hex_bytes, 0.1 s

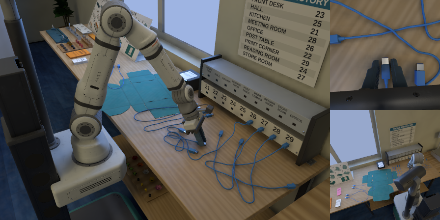R 156 727 882, 39 91 -16, -38 0 -93, 20. Base. Camera 745, 0 55 84, 100 0 0

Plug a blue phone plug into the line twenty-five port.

85F8058397F87EB819D1E800800800
